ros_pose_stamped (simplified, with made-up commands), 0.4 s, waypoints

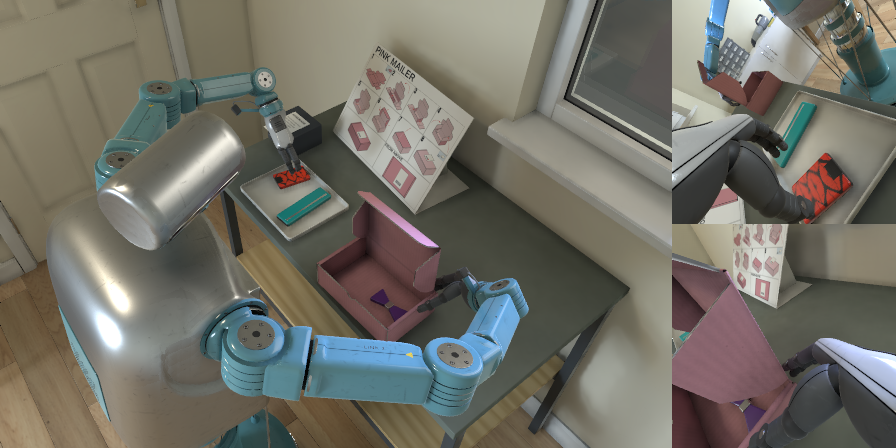R 531 -187 80, -56 55 -62, 82 46 -35, 89, tips 15 -5 124, 21 98 126, 4 99 125. L 533 380 85, 17 -3 -99, 18 98 0, 70, tips 15 -4 124, 21 -89 125, 4 -89 125. Base. Camera -104 -682 1173, 41 54 -74, 79 -61 0
right_pose: {position: {x: 0.5310, y: -0.1873, z: 0.0799}, orientation: {x: -0.517, y: -0.736, z: -0.069, w: 0.432}}
right_gripper: {position: 0.0893}
right_thumb: {thumb_x: 0.0151, thumb_y: -0.0054, thumb_z: 0.1243}
right_index: {index_x: 0.0209, index_y: 0.0984, index_z: 0.1264}
right_middle: {middle_x: 0.0040, middle_y: 0.0994, middle_z: 0.1253}
left_pose: {position: {x: 0.5328, y: 0.3803, z: 0.0849}, orientation: {x: 0.092, y: 0.992, z: -0.008, w: 0.086}}
left_gripper: {position: 0.0699}
left_thumb: {thumb_x: 0.0150, thumb_y: -0.0042, thumb_z: 0.1242}
left_index: {index_x: 0.0211, index_y: -0.0889, index_z: 0.1253}
left_middle: {middle_x: 0.0038, middle_y: -0.0892, middle_z: 0.1251}
base: {forward: 0.0000, left: 0.0000, turn_left: 0.000}

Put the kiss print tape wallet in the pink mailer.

right_pose: {position: {x: 0.5309, y: -0.1873, z: 0.0799}, orientation: {x: -0.517, y: -0.736, z: -0.069, w: 0.432}}
right_thumb: {thumb_x: 0.0151, thumb_y: -0.0046, thumb_z: 0.1249}
right_index: {index_x: 0.0212, index_y: 0.1013, index_z: 0.1254}
right_middle: {middle_x: 0.0040, middle_y: 0.0997, middle_z: 0.1253}
left_pose: {position: {x: 0.5318, y: 0.3829, z: 0.0553}, orientation: {x: 0.092, y: 0.992, z: -0.007, w: 0.086}}
left_gripper: {position: 0.0642}
left_thumb: {thumb_x: 0.0150, thumb_y: -0.0064, thumb_z: 0.1242}
left_index: {index_x: 0.0211, index_y: -0.0859, index_z: 0.1253}
left_middle: {middle_x: 0.0038, middle_y: -0.0870, middle_z: 0.1251}
